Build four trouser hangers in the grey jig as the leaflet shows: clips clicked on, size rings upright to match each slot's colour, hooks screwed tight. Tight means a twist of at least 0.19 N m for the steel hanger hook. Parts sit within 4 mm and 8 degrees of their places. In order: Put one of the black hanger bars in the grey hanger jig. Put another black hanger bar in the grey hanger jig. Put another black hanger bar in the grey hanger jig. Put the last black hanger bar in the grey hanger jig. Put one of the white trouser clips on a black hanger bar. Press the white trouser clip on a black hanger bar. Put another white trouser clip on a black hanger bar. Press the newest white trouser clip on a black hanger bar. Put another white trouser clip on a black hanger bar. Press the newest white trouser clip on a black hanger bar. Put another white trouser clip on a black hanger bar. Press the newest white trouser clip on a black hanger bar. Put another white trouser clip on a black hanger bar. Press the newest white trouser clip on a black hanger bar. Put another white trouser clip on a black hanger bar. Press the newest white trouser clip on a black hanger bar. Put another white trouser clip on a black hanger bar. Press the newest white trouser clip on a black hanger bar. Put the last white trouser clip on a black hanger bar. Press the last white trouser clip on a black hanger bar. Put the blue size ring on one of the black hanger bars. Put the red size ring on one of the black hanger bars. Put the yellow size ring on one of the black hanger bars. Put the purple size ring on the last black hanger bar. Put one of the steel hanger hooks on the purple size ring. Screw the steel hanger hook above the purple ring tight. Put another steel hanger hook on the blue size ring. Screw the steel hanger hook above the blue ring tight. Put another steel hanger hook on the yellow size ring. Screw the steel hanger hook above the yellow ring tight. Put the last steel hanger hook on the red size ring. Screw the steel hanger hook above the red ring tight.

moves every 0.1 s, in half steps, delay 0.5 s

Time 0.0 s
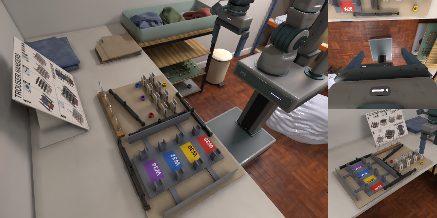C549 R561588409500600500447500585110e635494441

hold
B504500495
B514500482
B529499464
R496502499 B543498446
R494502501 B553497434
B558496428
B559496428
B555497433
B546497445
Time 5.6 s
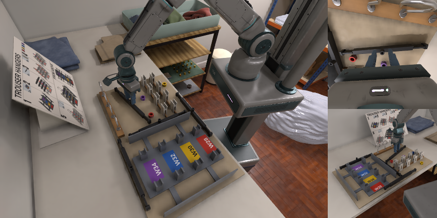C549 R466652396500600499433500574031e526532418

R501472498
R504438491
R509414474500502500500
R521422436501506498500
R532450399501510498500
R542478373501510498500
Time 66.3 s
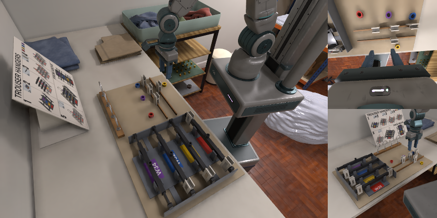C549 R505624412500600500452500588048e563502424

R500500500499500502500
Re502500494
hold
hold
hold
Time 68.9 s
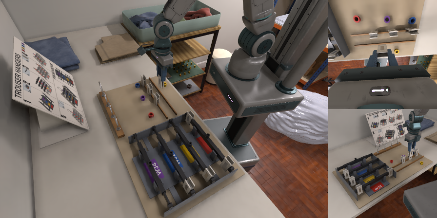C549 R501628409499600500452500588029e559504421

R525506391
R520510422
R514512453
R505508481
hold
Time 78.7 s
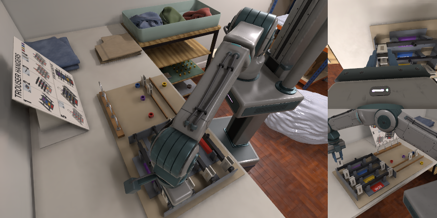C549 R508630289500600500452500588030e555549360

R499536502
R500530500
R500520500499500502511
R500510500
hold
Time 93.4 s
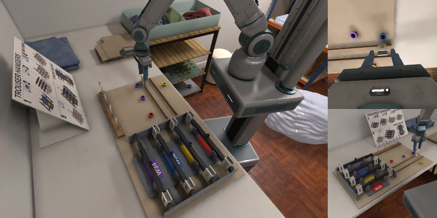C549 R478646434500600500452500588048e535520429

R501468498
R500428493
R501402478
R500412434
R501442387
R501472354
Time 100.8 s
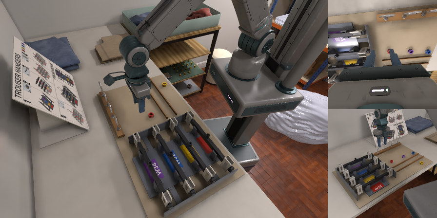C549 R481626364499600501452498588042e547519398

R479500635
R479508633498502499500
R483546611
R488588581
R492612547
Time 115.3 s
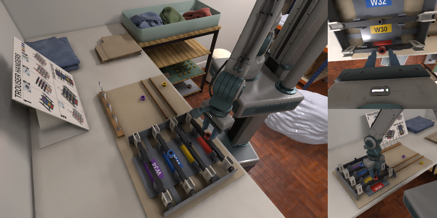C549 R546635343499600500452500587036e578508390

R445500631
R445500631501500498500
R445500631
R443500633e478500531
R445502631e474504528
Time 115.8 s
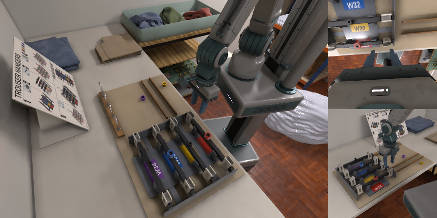C549 R535626368499600499452500587042e578500407

R445508631
R447522625
R451552614
R459582592
R473606562
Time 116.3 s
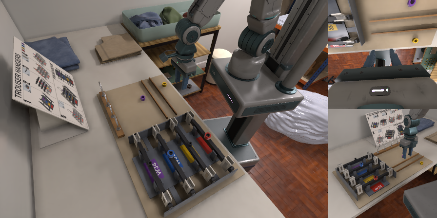C549 R520626401500600499452500587042e574499418

R484606533
R493582512
R498550503499502502500
R500520500
R501506498
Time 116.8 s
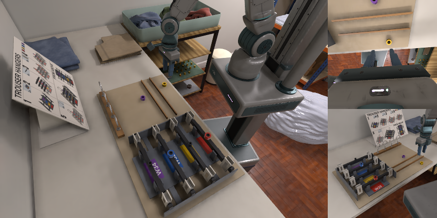C549 R508633429500600500452500587042e558505425

hold
hold
hold
R500512500
R499526502
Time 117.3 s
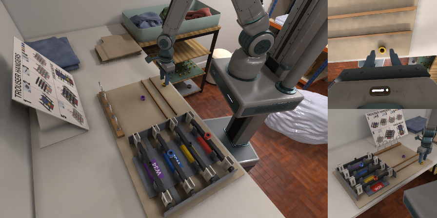C549 R505653435500600499452500588042e542515428

R499534502
R498528499500500500460
R501516498500500500460
R500506500500500500464
hold
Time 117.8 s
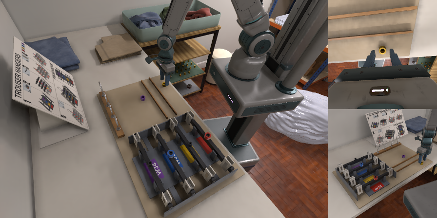C549 R505654435500600499452500588042e541515428

R500500500
R500488500
R500468500
R502434501
R502406494
R507396468
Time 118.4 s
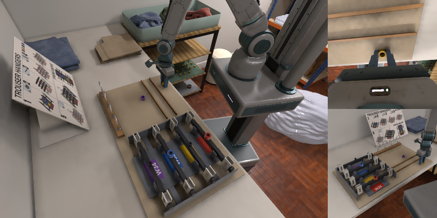C549 R505659435500600500452500588023e537519429

R515406431
R523436397
R528466378
R528488368e535494441
R528496365
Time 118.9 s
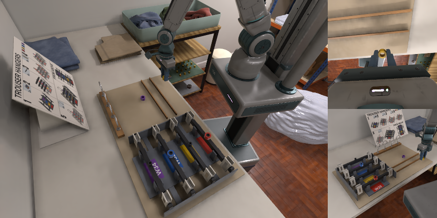C549 R505645434499600499452500588023e546511427

R529500363
R529502366
R529500366
R528500365
R529500366
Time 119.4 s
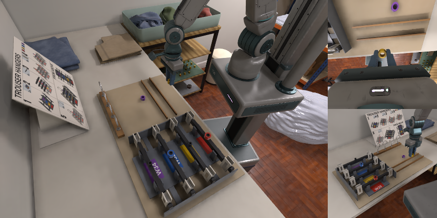C549 R511633407500600500452500588023e563503416

R529500366
R528500365
R527500367
R528504375
R524508390e515532438
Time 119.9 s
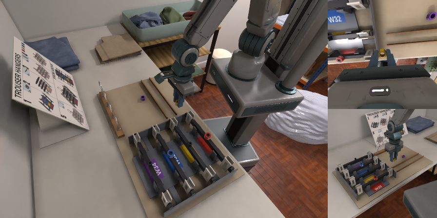C549 R520633373500600500452500588023e568506402

R516518429e506528452
R507524468
R499518494
hold
R500500500
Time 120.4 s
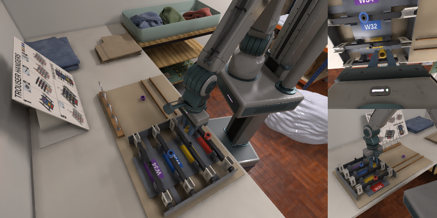C549 R527634340500600500452500588023e571512386

hold
hold
R500502500
R500508500502498501500
R498512499
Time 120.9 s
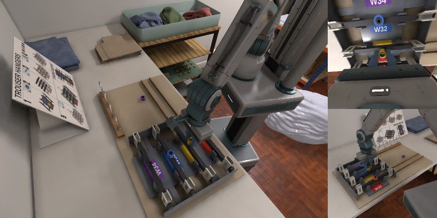C549 R529637334500600499452501588023e572516379

R498512499
R500500500
hold
hold
hold
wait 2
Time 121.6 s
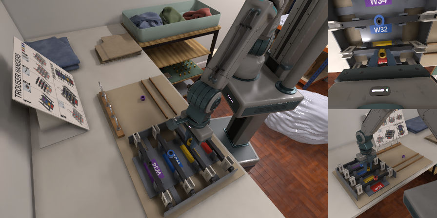C549 R529639333499600500452500587023e571517378

hold
hold
R499498502
R499502502
R499506502
R500512500
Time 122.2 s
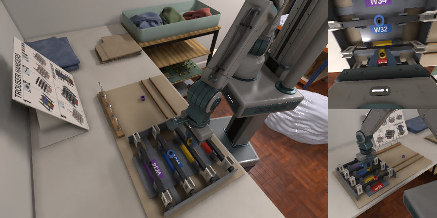C549 R529638333500600500452500587023e571517379

R500512500
R500512500
R500512500
R500512500
hold
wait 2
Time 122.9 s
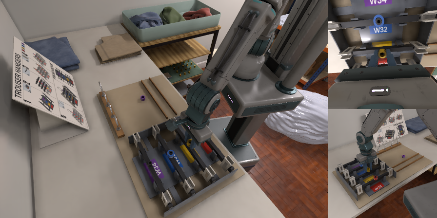C549 R528640334500600500452500587023e571518378

R500500500500500500513
hold
hold
hold
R500496500
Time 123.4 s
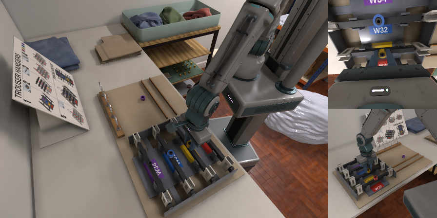C549 R528642333500600500452500587023e570519377

R500484500
R499462502
R500430503
R492410514
R468430551
R441466591500500500506
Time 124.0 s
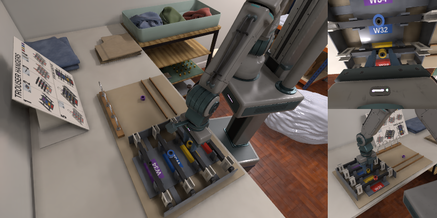C549 R528642333500600500452500587036e570519377

R425494614
R426498617
R427500618
R426500617
R424500616
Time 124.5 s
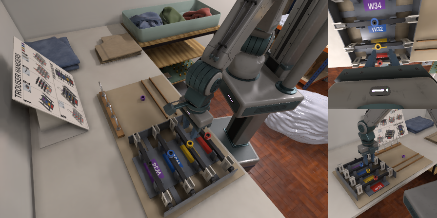C549 R525626340499600500451500587036e574511386

R424500616
R424500616e459508534
R426502617e457512533
R427502615
R429514609500502500500
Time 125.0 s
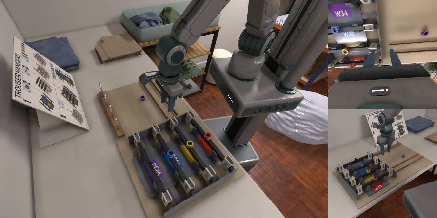C549 R505626369500600499451500587042e565508398

R442550589
R461590561
R481612528
R493606510
R500580500
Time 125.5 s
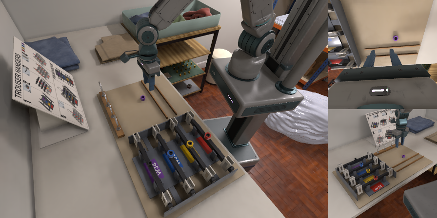C549 R488626394500600500451500587042e554510407

R501550498
R500522500
hold
hold
R501502498
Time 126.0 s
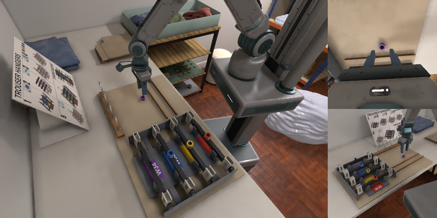C549 R478646408500600500452500588042e537522411

R501512498
R501524498
R500530500
R500528500500500500460
R500518500500500500460
R500506500500500500464
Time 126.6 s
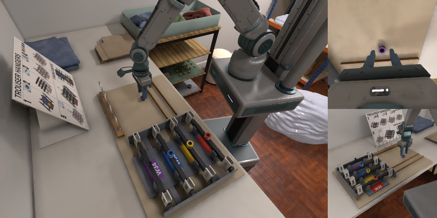C549 R478653408499600500452500588042e534526410

hold
R499496502
R499484502
R500464500
R501430498
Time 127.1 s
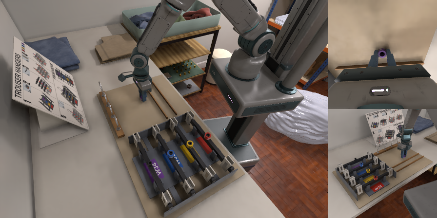C549 R479659408500600500452500588022e531529410

R502402491
R506396459
R514410420e559462462
R519444383
R519472366
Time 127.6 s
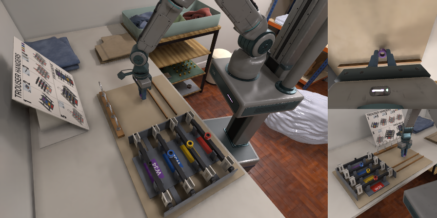C549 R478656408500600500452500588023e532527410

R520494362
R519498361
R520500359
R521500360
R520500359
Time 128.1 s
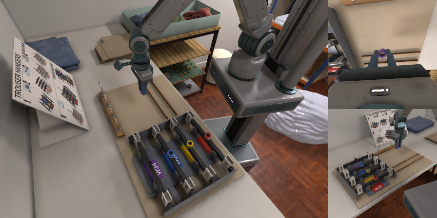C549 R482634390499600500452500588023e546517405

R520500359
R520500359
R520502362e512552431
R520502369
R518506385
